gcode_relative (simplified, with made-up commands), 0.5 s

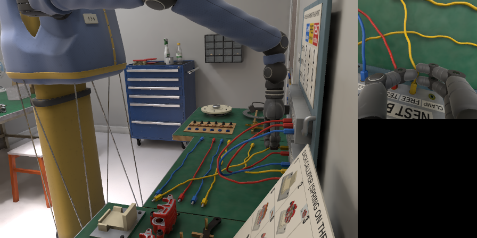R 918 -74 90, 3 -13 -99, -24 96 -13, 0, tips 0 -11 158, 15 6 161, -15 9 160. Base. Camera 1048 -1067 499, -42 86 -29, 90 43 -5

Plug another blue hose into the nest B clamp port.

G91 G1 X-8.6 Y3.2 Z24.6 A0.0 B0.0 C0.5 S34.6
M100 (thumb) 0.0 -16.5 1.6
M100 (index) 0.0 20.8 1.4
M100 (middle) 0.0 16.9 1.7
